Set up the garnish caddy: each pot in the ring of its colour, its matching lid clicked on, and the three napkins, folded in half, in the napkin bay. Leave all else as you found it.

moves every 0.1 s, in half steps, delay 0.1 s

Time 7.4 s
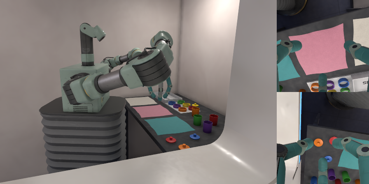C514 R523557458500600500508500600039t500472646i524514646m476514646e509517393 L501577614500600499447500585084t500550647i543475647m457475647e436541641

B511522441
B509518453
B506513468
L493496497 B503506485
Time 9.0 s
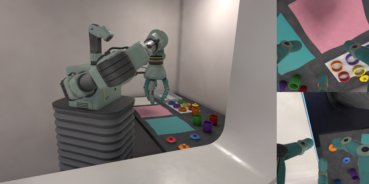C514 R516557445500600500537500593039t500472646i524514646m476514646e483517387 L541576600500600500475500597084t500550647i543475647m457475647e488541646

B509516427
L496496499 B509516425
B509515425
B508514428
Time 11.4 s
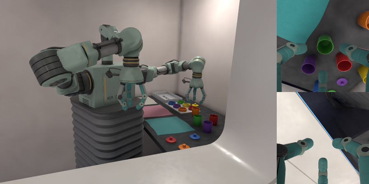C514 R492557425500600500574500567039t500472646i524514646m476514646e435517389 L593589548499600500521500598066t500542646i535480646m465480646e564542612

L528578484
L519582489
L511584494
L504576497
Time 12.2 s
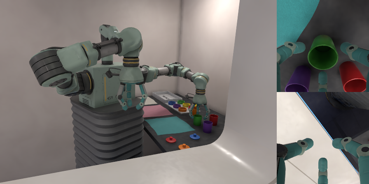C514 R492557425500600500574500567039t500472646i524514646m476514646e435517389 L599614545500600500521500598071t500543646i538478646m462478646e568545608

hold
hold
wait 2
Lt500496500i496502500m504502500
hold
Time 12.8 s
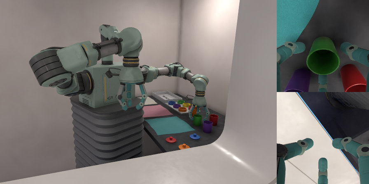C514 R492557425500600500574500567039t500472646i524514646m476514646e435517389 L598616545500600500521500598071t500543646i538478646m462478646e568545608

Lt500496500i496502500m504502500
Lt500496500i496502500m504502500
Lt500496500i496502500m504502500
Lt500496500i496502500m504502500
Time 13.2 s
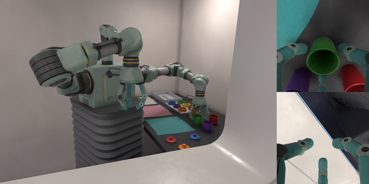C514 R492557425500600500574500567039t500472646i524514646m476514646e435517389 L598616545500600500521500598060t500538646i533481646m467481646e568545608

Lt500496500i496502500m504502500
Lt500496500i496502500m504502500
Lt500496500i496502500m504502500
Lt500501500i501500500m504503500
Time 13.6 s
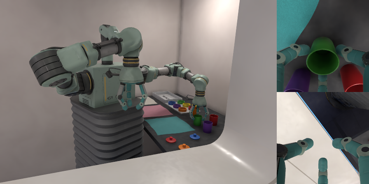C514 R492557425500600500574500567039t500472646i524514646m476514646e435517389 L598616545500600500521500598051t500534646i529483646m471483646e568545608

Lm501501500
Lt500496499i495504499m504503499
Lt500490498i489507497m509506497
Lt500487497i485509495m513508495
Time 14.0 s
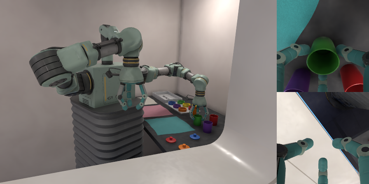C514 R492557425500600500574500567039t500472646i524514646m476514646e435517389 L598616545500600500521500598049t500534646i529483646m473484646e568545608

Lm513508495
hold
hold
L498484500
L498468500
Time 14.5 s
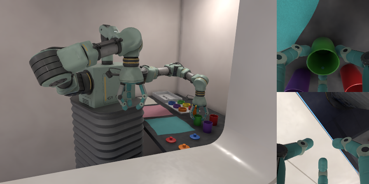C514 R492557425500600500574500567039t500472646i524514646m476514646e435517389 L598616545500600500521500598047t500533646i527484646m474485646e568545608

L498446500
L496426503
L496406513
L496398529
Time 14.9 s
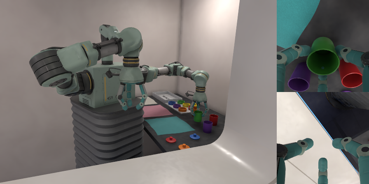C514 R492557425500600500574500567039t500472646i524514646m476514646e435517389 L599608546500600500521500598047t500533646i527484646m474485646e567544609

L495414559e466488533
L493438590e446486548
L492466612e430484559
L492484624e422482560
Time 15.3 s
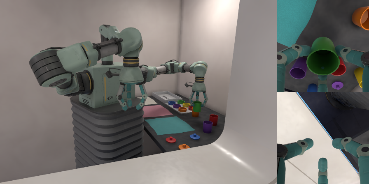C514 R492557425500600500574500567039t500472646i524514646m476514646e435517389 L598595556500600500521500598047t500532646i527484646m474485646e562542614

L494494626e419482556
L492496626e420484550
L492498626
L492496626
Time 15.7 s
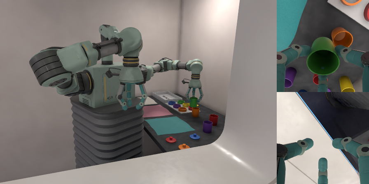C514 R492557425500600500574500567039t500472646i524514646m476514646e435517389 L598594577500600500521500598047t500532646i527484646m474485646e548539624

L492496626
L493496628
L493496628
L493498628e452490517
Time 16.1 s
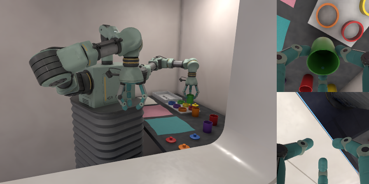C514 R492557425500600500574500567039t500472646i524514646m476514646e435517389 L597594598500600500521500598047t500533646i527484646m474485646e536536630

L492496626
L492496626
L492496626
L492496626
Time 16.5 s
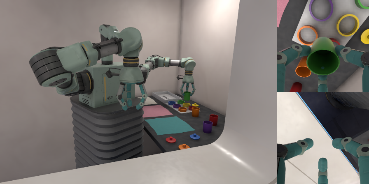C514 R492557425500600500574500567039t500472646i524514646m476514646e435517389 L597594619500600499521501598047t500532646i527484646m474485646e528534633

L492498626
L494498626e506502499
L492502626
L494510620
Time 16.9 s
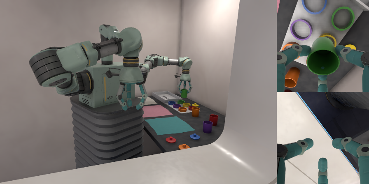C514 R492557425500600500574500567039t500472646i524514646m476514646e435517389 L597594640500600499521501598047t500533646i527484646m474485646e526532633

L494530596
L496546565
L495552535
L496546517
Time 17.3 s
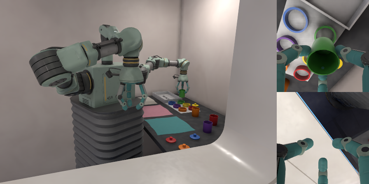C514 R492557425500600500574500567039t500472646i524514646m476514646e435517389 L596600655500600499521501598047t500533646i527484646m474485646e529535633

L497528505
hold
hold
hold
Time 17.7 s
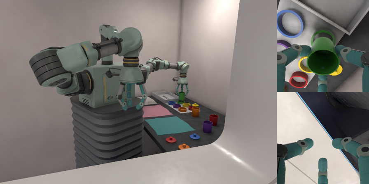C514 R492557425500600500574500567039t500472646i524514646m476514646e435517389 L596605656500600500521500598047t500532646i527484646m474485646e530538633

L496498501
L496502501
L496506501
L496510501
L496512501
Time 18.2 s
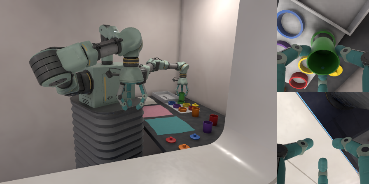C514 R492557425500600500574500567039t500472646i524514646m476514646e435517389 L596606656500600500521500598047t500532646i527484646m474485646e530539633

L496512501
L496510501
L496510501
L496510501
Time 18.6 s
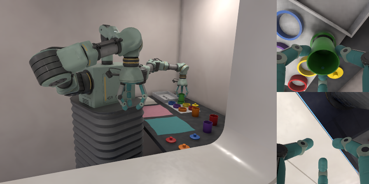C514 R492557425500600500574500567039t500472646i524514646m476514646e435517389 L596608656500600500521500598047t500532646i527484646m474485646e530540633

L496510501
L496510501
L498512500
L498512498
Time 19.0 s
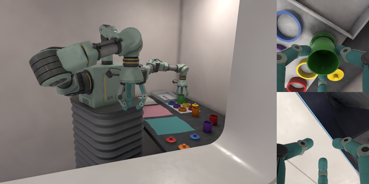C514 R492557425500600500574500567039t500472646i524514646m476514646e435517389 L596610657500600500521500598047t500532646i527484646m474485646e530541633

L498512498
L496510501
L496510501
L496510501
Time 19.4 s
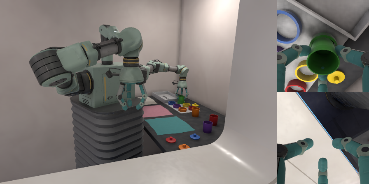C514 R492557425500600500574500567039t500472646i524514646m476514646e435517389 L596613656500600500521500598047t500532646i527484646m474485646e530543633

L498510500
L498510500e504516499
L498496500e506502499
Le506500499
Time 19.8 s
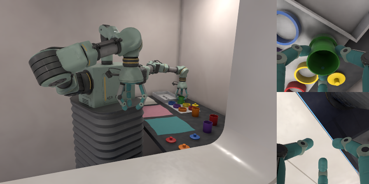C514 R492557425500600500574500567039t500472646i524514646m476514646e435517389 L596614656500600500521500598047t500532646i527484646m474485646e530544633

L498496500
hold
hold
hold
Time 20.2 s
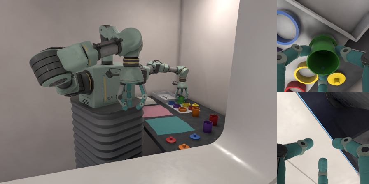C514 R492557425500600500574500567039t500472646i524514646m476514646e435517389 L596614656500600500521500598047t500533646i527484646m474485646e530544633

Lt500490497i489507497m510506497
Lt500496499i495503499m504502499
Lt500501500i501500500m499500500
Lt500502500i501499500m498499500
Lt500503500i502499500m498499500
Lt500504500i503498500m497498500
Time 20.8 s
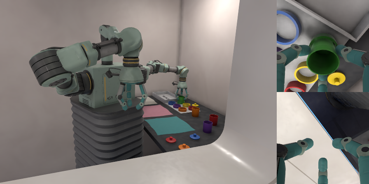C514 R492557425500600500574500567039t500472646i524514646m476514646e435517389 L596614656500600500521500598051t500534647i529483647m472484646e530543633

Lt500509500i508496500m491495500
Lt500507500
hold
hold
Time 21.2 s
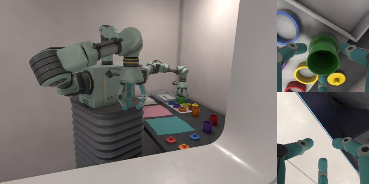C514 R492557425500600500574500567039t500472646i524514646m476514646e435517389 L596614656500600500521500598067t500542647i535479647m465479647e530544633

hold
Lm499500500
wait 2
L498484500
L498468500
L498446498
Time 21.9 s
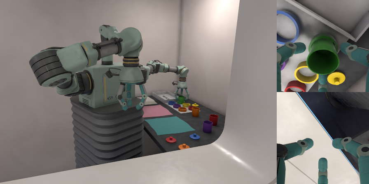C514 R492557425500600500574500567039t500472646i524514646m476514646e435517389 L596613656500600500521500598069t500543647i537478647m463479646e530543633

L501432494
L514426472
L530430445
L545450419
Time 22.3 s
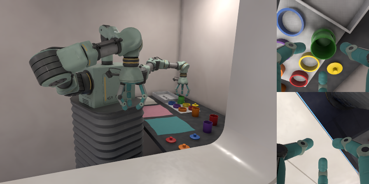C514 R492557425500600500574500567039t500472646i524514646m476514646e435517389 L597603654500600500521500598069t500543647i537479647m463479646e530537633

L554472403
L559490396e546502481
L563496394500500498500e554514480
L563496394
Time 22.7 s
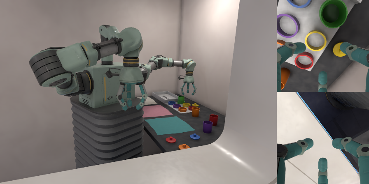C514 R492557425500600500574500567039t500472646i524514646m476514646e435517389 L606598638500600500521500598069t500543647i537479647m463479646e535534630

L561496394
L561498394502500498500
L561498394
L563498392
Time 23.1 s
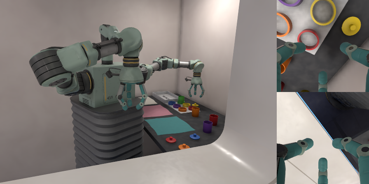C514 R492557425500600500574500567039t500472646i524514646m476514646e435517389 L617598621501600501521499598069t500543647i537479647m463479646e545535626

L563498392500500498500e572526453
L561498394
L561496394
L561496394500500498500
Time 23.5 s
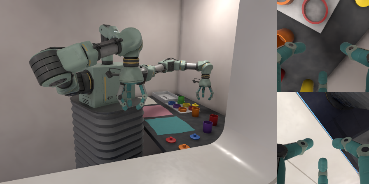C514 R492557425500600500574500567039t500472646i524514646m476514646e435517389 L628598603502600501521499598069t500543647i537479647m463479646e556539618

L561498394
L561498392
L561498392500500498500
L563498392
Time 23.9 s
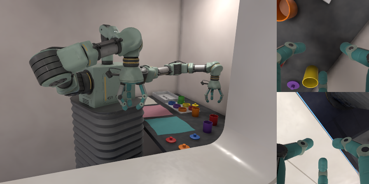C514 R492557425500600500574500567039t500472646i524514646m476514646e435517389 L638598585502600501521499598069t500543647i537479647m463479646e568543607

L563498394
L561498394502500498500
L559504396
L551526408
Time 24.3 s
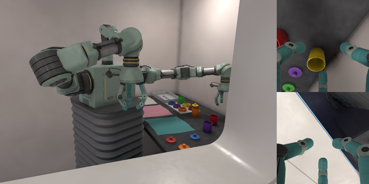C514 R492557425500600500574500567039t500472646i524514646m476514646e435517389 L649599567502600501521498598069t500543647i537479647m463479646e580549591

L541554423
L525572452
L511578476
L501568494500500498500
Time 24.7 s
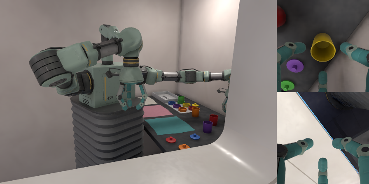C514 R492557425500600500575500567039t500472646i524514646m476514646e435517389 L656608555503600502521498598069t500543647i537479647m463479646e587553575

L498552500
L496530501
L496512499
hold
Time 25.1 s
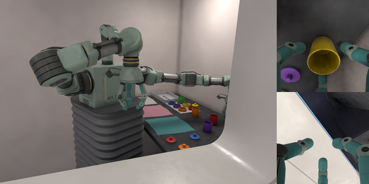C514 R492556425500600500574500567039t500472646i524514646m476514646e435517389 L657617555503600502521498598069t500543647i537479647m463479646e587558574

hold
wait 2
Lt500495500i496503500m504502500
hold
Lt500495500i496503500m504502500
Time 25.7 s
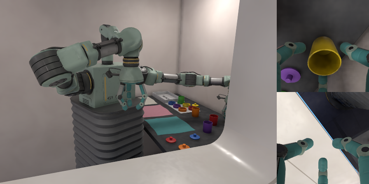C514 R492557425500600500574500567039t500472646i524514646m476514646e435517389 L657617555503600502521498598068t500542647i536479647m463479646e586558574

Lt500495500i496502500m504502500
Lt500495500i496502500m504502500
Lt500495500i495502500m504502500
Lt500495500i496502500m504503500
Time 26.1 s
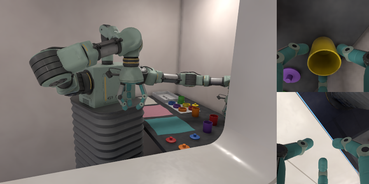C514 R492557425500600500574500567039t500472646i524514646m476514646e435517389 L657617555503600502521498598056t500535647i531482647m468482647e586558574

Lt500495500i496503500m504503500
Lt500500499i500501500m504502500
Lt500499500i499501500m501500500
Lt500495498i494503498m504503498
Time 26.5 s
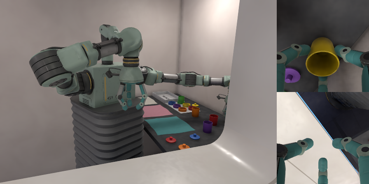C514 R492557425500600500574500567039t500472646i524514646m476514646e435517389 L657617555503600502521498598050t500532647i529483647m472484647e586558574

Lt500491498i489506497m508505497
Lt500489497i487507495m511506496
hold
Li489508496
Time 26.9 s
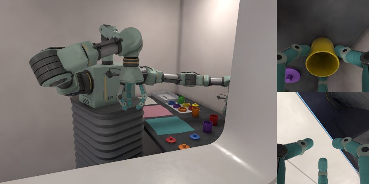C514 R492557425500600500574500567039t500472646i524514646m476514646e435517389 L657617555503600502521498598047t500531646i527483647m472484646e586558574

Lt500491497
hold
hold
L496482501
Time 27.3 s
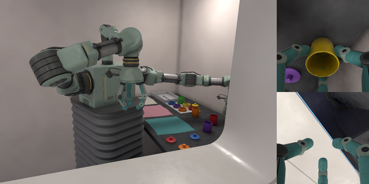C514 R492557425500600500574500567039t500472646i524514646m476514646e435517389 L657617555503600502521498598047t500531646i527483646m473484646e586558574

L496468501
L496446501
L494428501
L489408510
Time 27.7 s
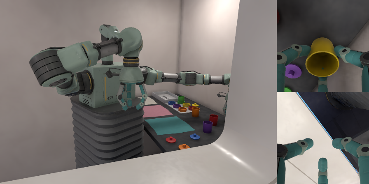C514 R492557425500600500574500567039t500472646i524514646m476514646e435517389 L657612555503600502521498598047t500531646i527483646m473484646e587556574

L481398521
L464412546
L447436568
L435464591
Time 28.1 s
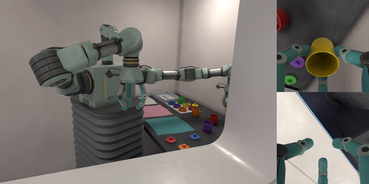C514 R492557425500600500574500567039t500472646i524514646m476514646e435517389 L654597559504600502521498598047t500531646i527483646m473484646e586550579

L430482599
L428492602
L426496600
L426496600
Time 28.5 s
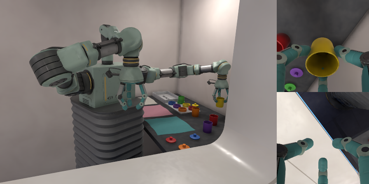C514 R492556425500600500574500567039t500472646i524514646m476514646e435517389 L643594576504600502521498598047t500531646i527483646m473484646e577547597

L426496600
L426496600e426476576
L426496600e425478568
L428498600e424482562
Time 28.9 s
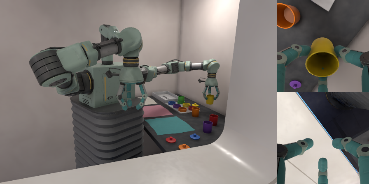C514 R492557425500600500574500567039t500472646i524514646m476514646e435517389 L632594592504600502521497598047t500531646i527483646m473484646e564541612

L428498602e425482556
L428496602e423484552
L426496602
L428496600
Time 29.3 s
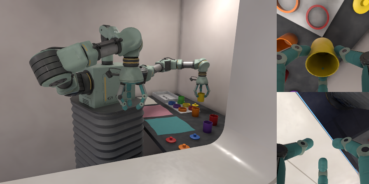C514 R492557425500600500574500567039t500472646i524514646m476514646e435517389 L620594609504600502521498598047t500531646i527483646m473484646e551538622

L428498602
L428502600
L429508597e431500528
L443526579e447512522
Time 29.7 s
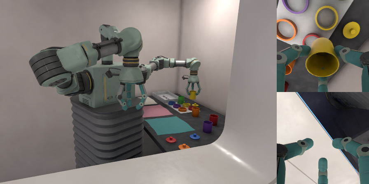C514 R492557425500600500574500567039t500472646i524514646m476514646e435517389 L609595626504600501521498598047t500531646i527483646m473484646e538536629

L458542557e462524516
L476548532e481526509
L488544514e495528505
L495528505e502520502
